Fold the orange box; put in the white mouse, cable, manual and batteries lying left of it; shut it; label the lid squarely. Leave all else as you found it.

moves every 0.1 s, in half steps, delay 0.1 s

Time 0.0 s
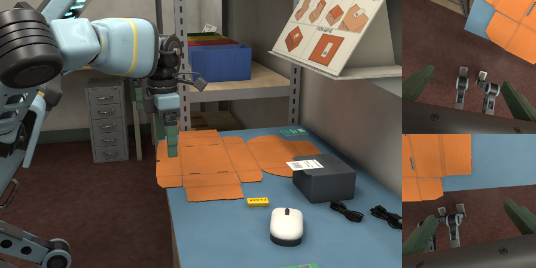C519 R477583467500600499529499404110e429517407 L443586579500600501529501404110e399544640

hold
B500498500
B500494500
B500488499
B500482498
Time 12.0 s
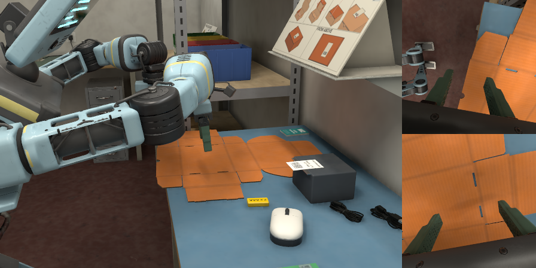C519 R504602514510600500507500400092e474556444 L459598559497600500600503508040e401549607

R527586532 L486536495500500503475
R513574517 L486534495
R503550508502500499497 L490536497500502503488
R501524502502500499497 L493552498
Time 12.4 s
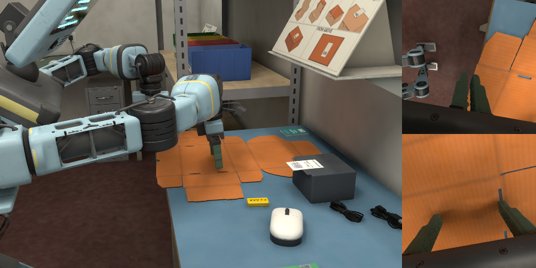C519 R509618520509600500507500400091e472564450 L456606558496600499600504508000e400552608

L499568498e504522502
R500516503501500502500 L502566499
L503548500
L503526500
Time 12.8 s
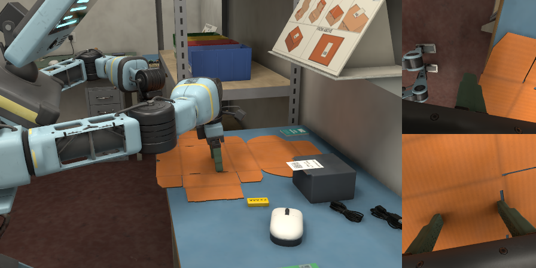C519 R509618519509600500507499400089e472564450 L455618557495600499600505507000e401557608

L501510502
hold
hold
hold
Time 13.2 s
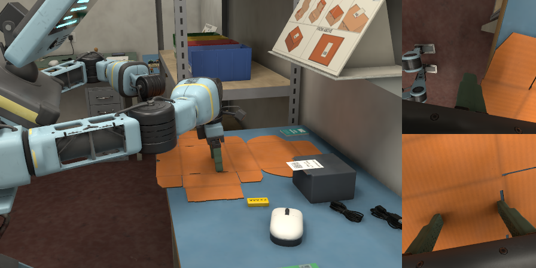C519 R509618519510600500507499400089e472564450 L455620557495600499600505507000e401558608

hold
L503500500
hold
hold
L503502500
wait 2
L514502502
L524502502500498500500
L518502501
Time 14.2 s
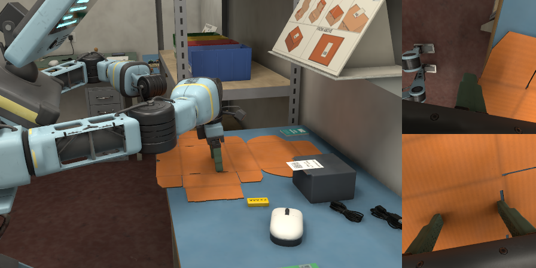C519 R509618519510600500507499400089e472564450 L457621557494600499600506508000e403558608

hold
L510490500
L510478500
L514466499
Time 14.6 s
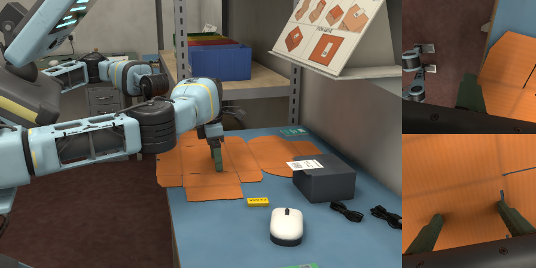C519 R509618519510600500507499400089e472564450 L458619558494600500599506508000e403557607

L519460498
L526454498
L536450498e516472485
L550452500
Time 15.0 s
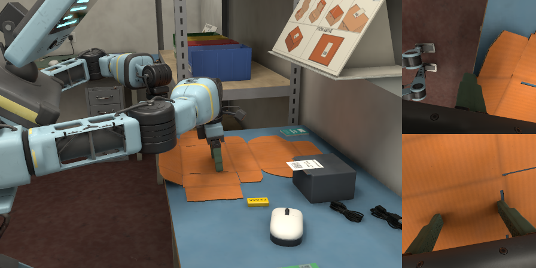C519 R509618519510600500506499400089e472564450 L462610558494600500599506508000e405553605

L562460498
L570478499
L574494501
L572512503
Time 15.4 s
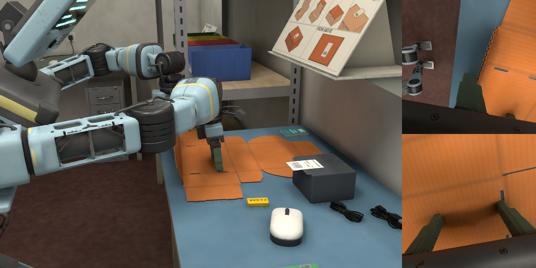C519 R509618519510599500506499400089e471564450 L475603559494600500600506508000e413551599

L569524505
L561538504
L545544503
L500510500
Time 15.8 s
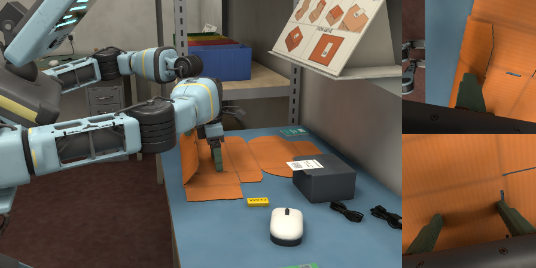C519 R509618519510600500506499400089e471564450 L487609559494600500599506508000e421554593

Re503508498 L453474498e466478528
L422470497
L414474495499500498512
L443470498500500493500
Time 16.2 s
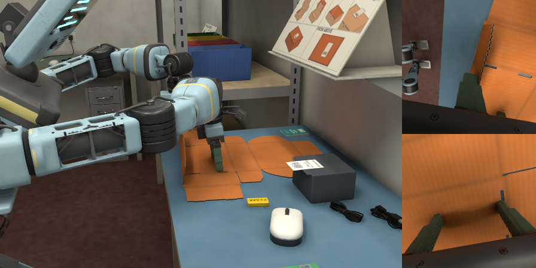C519 R509618519510600500506499400089e472564450 L473603558496600500600504508000e411550601

L482460499502500483530
L514460499502500473500
L528466501501500472500
L523480500501500482500
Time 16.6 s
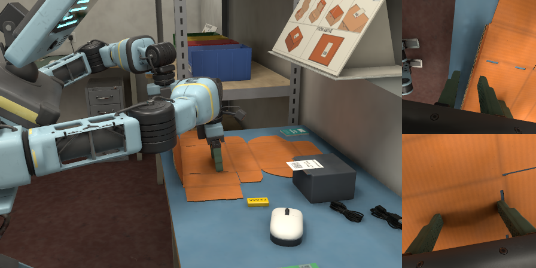C519 R509618519510600500507499400089e472564450 L473595558513599501599487508030e406548604

hold
hold
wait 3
L501504502
hold
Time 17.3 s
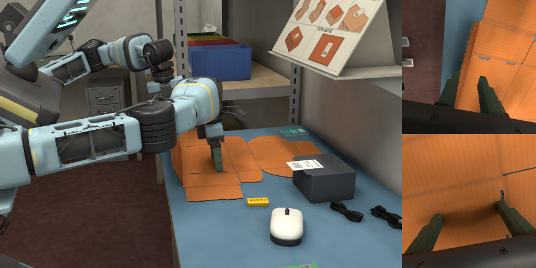C519 R509618519510600500507499400089e472564450 L474594558516599501598484508030e406548604

hold
hold
L495504504500502490530
L494512505501504482500
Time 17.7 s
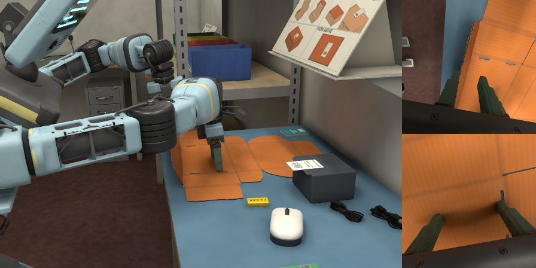C519 R509618519510600500507499400089e472564450 L474595558518598501598482508031e404548605

L501532504e483512513
L512550503500500497510e503512500
L521556501499500508500
L521550501498500517500
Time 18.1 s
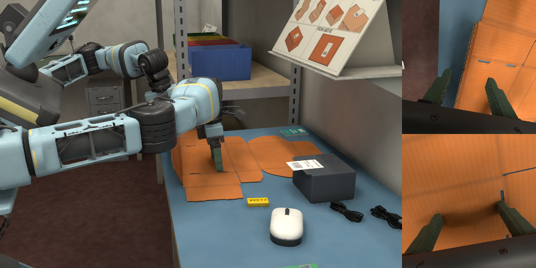C519 R509618520510600500507499400089e472564450 L475604559521598501597479507056e404551606

L514528499500500513500
L504512499
hold
L501502502500500500460
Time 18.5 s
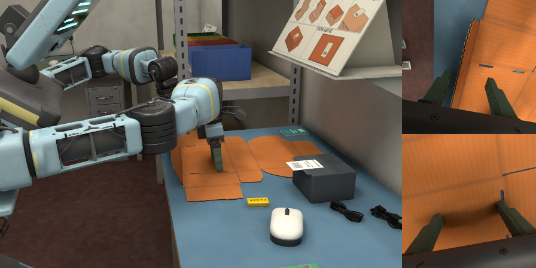C519 R509618520510600500507499400089e472564450 L477607559516599501599484507056e407552604

L501502502500500500460
L501502502500500500460
L501500502500500500467
hold
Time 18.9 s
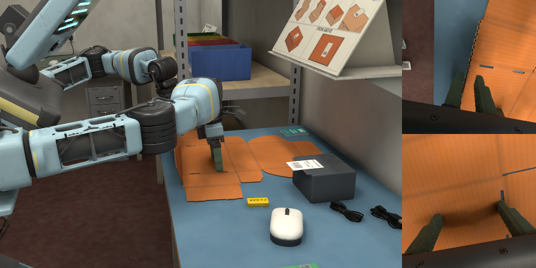C519 R509618520510600500507499400089e472564450 L477607559516599501599484506004e407552604

hold
R500514503
R498496501
R498478497503500500500
R497476492 L496502495
